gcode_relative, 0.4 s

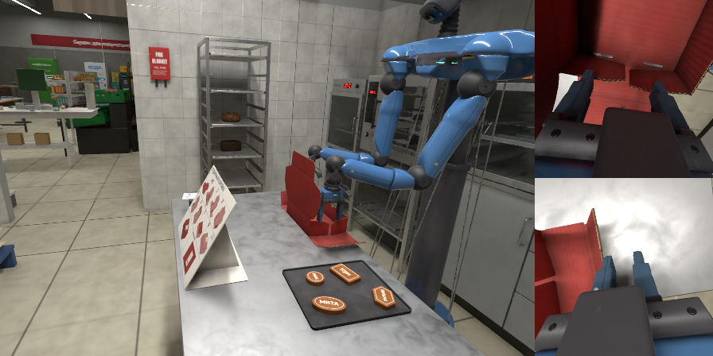R 493 -352 866, 49 -4 -87, -1 -100 4, 26. L 497 45 881, 1 0 -100, -100 0 -1, 76. Base. Camera 1103 1058 1398, -30 -91 -30, -95 30 4

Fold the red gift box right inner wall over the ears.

T1 G91 G1 X0.6 Y32.4 Z21.0 A15.7 B-0.2 C-0.1 S60.3
T2 G91 G1 X0.0 Y0.0 Z0.0 A0.0 B0.0 C0.0 S75.3
